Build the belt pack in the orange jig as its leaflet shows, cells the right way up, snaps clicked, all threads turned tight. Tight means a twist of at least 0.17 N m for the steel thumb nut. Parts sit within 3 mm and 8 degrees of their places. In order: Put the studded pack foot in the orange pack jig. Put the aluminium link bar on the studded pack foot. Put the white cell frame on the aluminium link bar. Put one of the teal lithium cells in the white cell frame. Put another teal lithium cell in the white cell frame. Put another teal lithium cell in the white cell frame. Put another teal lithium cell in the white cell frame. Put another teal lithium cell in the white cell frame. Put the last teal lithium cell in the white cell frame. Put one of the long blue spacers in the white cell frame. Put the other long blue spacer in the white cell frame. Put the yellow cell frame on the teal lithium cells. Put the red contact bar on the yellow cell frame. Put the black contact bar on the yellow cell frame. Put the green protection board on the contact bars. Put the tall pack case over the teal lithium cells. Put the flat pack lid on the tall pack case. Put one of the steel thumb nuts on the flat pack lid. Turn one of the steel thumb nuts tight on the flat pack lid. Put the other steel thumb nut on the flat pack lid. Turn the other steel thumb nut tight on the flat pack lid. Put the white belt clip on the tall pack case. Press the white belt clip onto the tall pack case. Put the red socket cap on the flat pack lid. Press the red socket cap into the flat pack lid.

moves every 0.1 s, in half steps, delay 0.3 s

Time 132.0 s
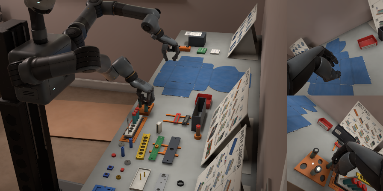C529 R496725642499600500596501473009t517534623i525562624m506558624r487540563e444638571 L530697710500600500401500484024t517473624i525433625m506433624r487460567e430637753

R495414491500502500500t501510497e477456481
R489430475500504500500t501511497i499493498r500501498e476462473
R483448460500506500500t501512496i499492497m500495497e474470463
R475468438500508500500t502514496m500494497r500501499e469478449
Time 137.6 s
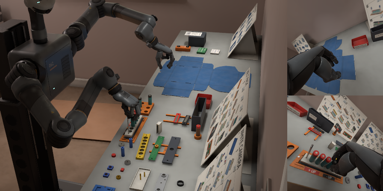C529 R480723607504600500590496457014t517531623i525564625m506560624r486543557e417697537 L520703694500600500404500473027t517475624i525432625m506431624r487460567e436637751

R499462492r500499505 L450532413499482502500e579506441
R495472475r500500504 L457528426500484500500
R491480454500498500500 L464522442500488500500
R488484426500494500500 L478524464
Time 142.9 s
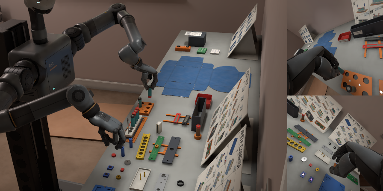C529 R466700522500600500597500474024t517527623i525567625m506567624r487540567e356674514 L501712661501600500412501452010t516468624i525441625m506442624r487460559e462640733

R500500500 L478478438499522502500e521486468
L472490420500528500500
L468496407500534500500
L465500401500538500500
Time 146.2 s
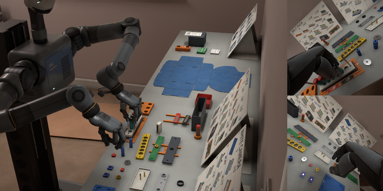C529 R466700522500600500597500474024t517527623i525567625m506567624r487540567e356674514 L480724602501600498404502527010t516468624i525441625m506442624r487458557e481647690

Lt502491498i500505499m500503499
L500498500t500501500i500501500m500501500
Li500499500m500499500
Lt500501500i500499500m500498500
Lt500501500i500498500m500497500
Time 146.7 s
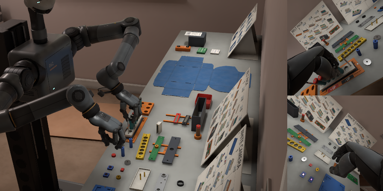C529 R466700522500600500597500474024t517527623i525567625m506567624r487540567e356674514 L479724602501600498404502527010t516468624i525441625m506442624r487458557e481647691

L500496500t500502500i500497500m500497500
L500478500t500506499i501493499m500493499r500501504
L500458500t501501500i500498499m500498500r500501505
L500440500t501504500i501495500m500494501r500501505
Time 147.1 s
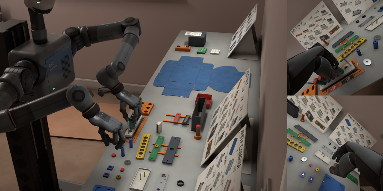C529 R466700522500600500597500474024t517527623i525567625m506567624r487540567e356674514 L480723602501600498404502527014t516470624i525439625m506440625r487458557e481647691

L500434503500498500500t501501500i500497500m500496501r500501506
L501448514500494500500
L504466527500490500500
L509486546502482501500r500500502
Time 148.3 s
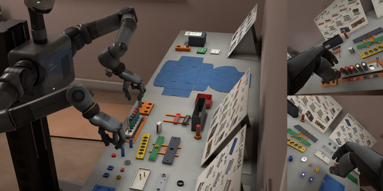C529 R466700522500600500597500474024t517527623i525567625m506567624r487540567e356674514 L484707626501600498400501492027t517475623i525432625m506431625r487460567e475638710

L513508575504470501500
L510520557502476501500
L505536541502482501500
L504544524502490501500
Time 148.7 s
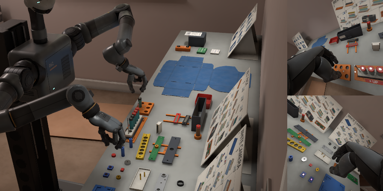C529 R466700522500600500597500474024t517527623i525567625m506567624r487540567e356674514 L487708644501600499405500467027t517475623i525432625m506431625r487460567e469638723

L502542510
L502526501e506504492
hold
hold
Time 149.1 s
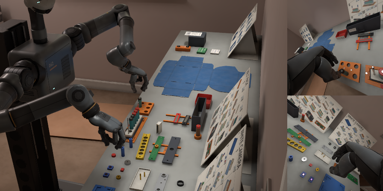C529 R466700522500600500597500474024t517527623i525567625m506567624r487540567e356674514 L488715655500600500412500452027t517475623i525432625m506431625r487460567e466641728

hold
hold
L500520500
L500538500501498498500
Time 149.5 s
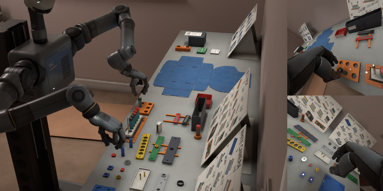C529 R466700522500600500597500474024t517527623i525567625m506567624r487540567e356674514 L488718655500600501412500452027t517475623i525432625m506431625r487460567e467641727

L499542502
L500534500
L499522502
hold
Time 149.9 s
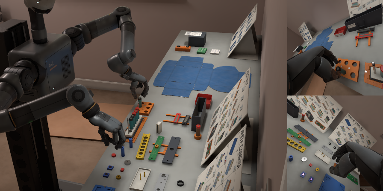C529 R466700522500600500597500474024t517527623i525567625m506567624r487540567e356674514 L488722655500600501412500452027t517475623i525432625m506431625r487460567e469643726

hold
Lt500498500i500503500m500504500
Lt500495500i500505500m500506500
hold
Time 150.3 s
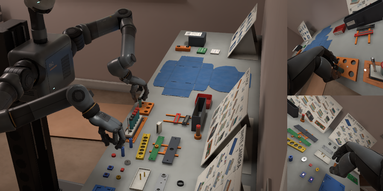C529 R466700522500600500597500474024t517527623i525567625m506567624r487540567e356674514 L488727656500600501413501451027t517475623i525432625m506431625r487460567e470645725

Lt500496500i500505500m500506500
Lt500496500i500505500m500506500
Lt500496500i500505500m500506500
Lt500501500i500501500m500506500
Lm500506500
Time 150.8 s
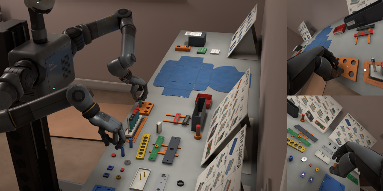C529 R466700522500600500597500474024t517527623i525567625m506567624r487540567e356674514 L488727656500600501413501451016t517470623i525437625m506438625r487460567e470645725

Lt500495499i500504499m500502499
Lt501487497i499507498m500503497r500500498
L500498500t501485496r500500497
L500482500i499507498m500504498
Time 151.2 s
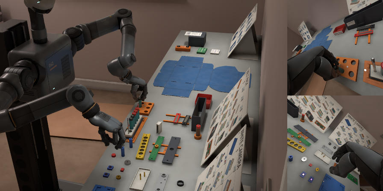C529 R466700522500600500597500474024t517527623i525567625m506567624r487540567e356674514 L488727656500600501413501451013t517471624i525439625m506444626r487460567e470645725

L500464500r500500497
L500446500t501489497i499508497r500500497
L500432500r500500497
L500418497498502499500t502487496i499509497m500505497r500500497
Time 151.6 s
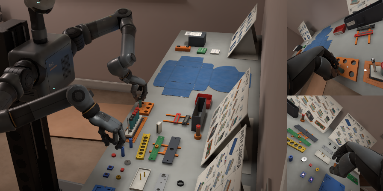C529 R466700522500600500597500474024t517527623i525567625m506567624r487540567e356674514 L488726656500600501413501451009t517468623i525439625m506444624r487460564e469645725

L499414492t502485496i499510497r500500497
L497426482500506500500t502484495m500506497
L494444469502512501500i499511497r500499498
L492462452502518501500
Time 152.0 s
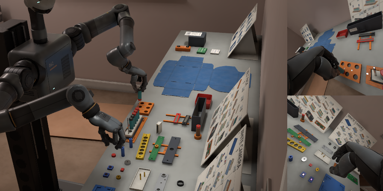C529 R466700522500600500597500474024t517527623i525567625m506567624r487540567e356674514 L489712655501600501412501452009t517468623i525439625m506444624r487460560e466639728

L491478438500524500500r500499499e520486460
L487490422500530500500e528490448
L484498409499534502500i499511496r500499499e532496436
L483500404499536502500
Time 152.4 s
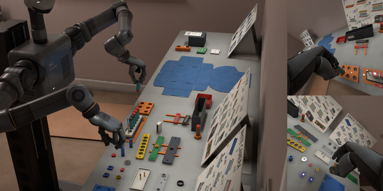C529 R466700523500600500597500474024t517527623i525567625m506567624r487540567e356674514 L487699649501600501409501459009t517467623i525439625m506445624r487459558e466635726

L483500404500536500500
L483500404498536499500
L482500402498538499500
L482500405499536502500
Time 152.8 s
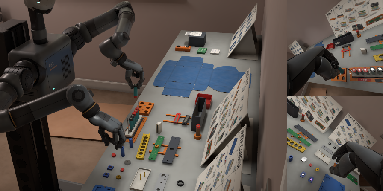C529 R466700522500600500597500474024t517527623i525567625m506567624r487540567e356674514 L484698630500600501402500482009t517467623i525439625m506445624r487458557e472633712

L484500412499534502500
L489506429498528499500
L492514447498522499500
L495530465497514500500
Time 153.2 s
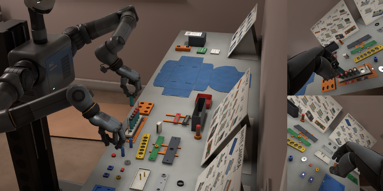C529 R466700522500600500597500474024t517527623i525567625m506567624r487540567e356674514 L481698610500600501400500509009t517467623i525439625m506445624r487458557e477634697

L497546479497508500500
L498566490
L498576499500502500500
L499566502m500505498r500499500
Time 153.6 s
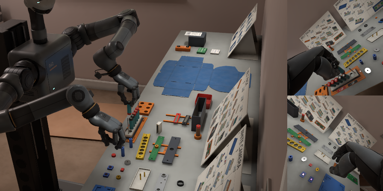C529 R466700522500600500597500474024t517527623i525567625m506567624r487540567e356674514 L478701597500600501403500526009t517467623i525439625m506445624r487458557e479637688

L499546502
L499524502
hold
L500500500
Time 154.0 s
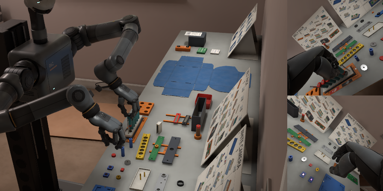C529 R466700522500600500597500474024t517527623i525567625m506567624r487540567e356674514 L478715596500600501404500528009t517467623i525439625m506445624r486458557e480643685

hold
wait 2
L499502502494500498500
L497506503491500495500
L496510505493500496500
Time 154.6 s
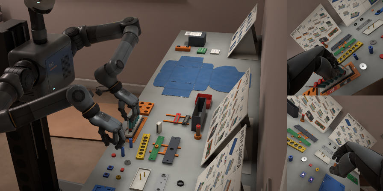C529 R466700522500600500597500474024t517527623i525567625m506567624r487540567e356674514 L478719596500600500404500527009t517467623i525439625m506445624r486457557e480645685

L499514504
L500518503
L500518500
L500510500
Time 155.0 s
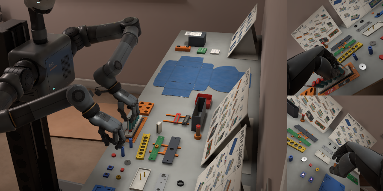C529 R466700522500600500597500474024t517527623i525567625m506567624r487540567e356674514 L478720596502600496404503527009t517467623i525439625m506445624r486457557e481645686

hold
hold
hold
hold
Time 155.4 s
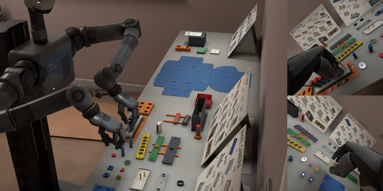C529 R466700522500600500597500474024t517527623i525567625m506567624r487540567e356674514 L478723597502600496404503527009t517467623i525439625m506445624r486457557e481647686

hold
Lt501492498i499506498m500502499
L500498500t501500500i500501500m500501500
Lt500501500i500499500m500499500
Lt500501500i500498500m500498500
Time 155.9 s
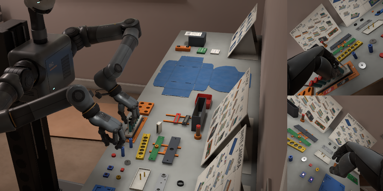C529 R466700522500600500597500474024t517527623i525567625m506567624r487540567e356674514 L478723597502600496404503527009t517467623i525439625m506445624r486457557e481647686

Lt500501500i500498500m500497500
L500496500t500502500i500498500m500497500
L500480500t500506500i501495500m500491500r500501504
L500460500t500505500i500496499r500501505
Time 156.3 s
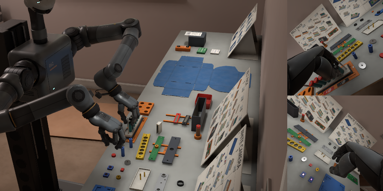C529 R466700522500600500597500474024t517527623i525567625m506567624r487540567e356674514 L478723597502600496404503527013t517469624i525437626m506443625r486457557e481647686

L500448500t500502500r500501505
L500448497r500501505
L500462484500504500500m500499500r500501504
L503480471502510501500r500501504
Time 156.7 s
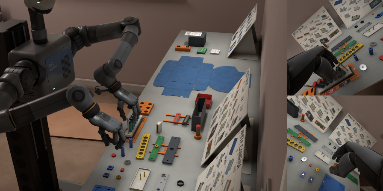C529 R466700522500600500597500474024t517527623i525567625m506567624r487540567e356674514 L478717596502600496404503527024t517474624i525433625m506434625r487458561e480645687

L506492448504518501500
L506500430504524501500
L506510427504526501500
L506520435504522501500
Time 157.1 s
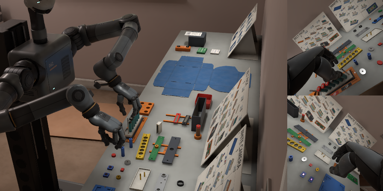C529 R466700523500600500597500474024t517527623i525567625m506567624r487540567e356674514 L478710592502600496405503532025t517474624i525432625m506433625r487459566e480641686

L505536453502516501500i500501500
L504548467500512500500
L503550484500508500500
L501544496
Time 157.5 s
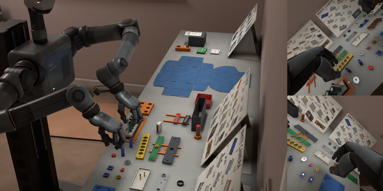C529 R466700522500600500597500474024t517527623i525567625m506567624r487540567e356674514 L480713578500600500412500548025t517474624i525432625m506433625r487459566e479644675

L500524500
L500508500
hold
hold
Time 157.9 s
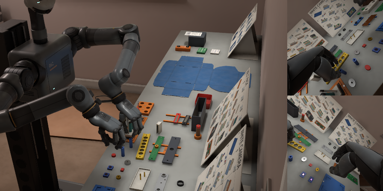C529 R466700522500600500597500474024t517527623i525567625m506567624r487540567e356674514 L480722574500600501415500552024t517474624i525433625m506433625r487459566e479649671

hold
L499518502
L499538502
L499544502
L499536502
